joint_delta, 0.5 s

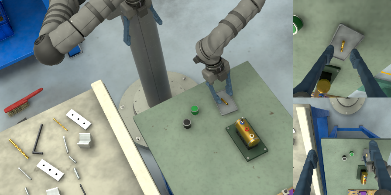R joints 105 33 -71 126 -110 130 -135, 327 -94 353, 0 0 -100, -12 99 0, 124. L joints 76 29 -93 102 -149 98 -126, 552 91 49, 27 4 -96, -14 99 0, 40. Camera 1352 -406 1575, -53 13 -84, 47 87 -16

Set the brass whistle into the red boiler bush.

L493501496501489491509472
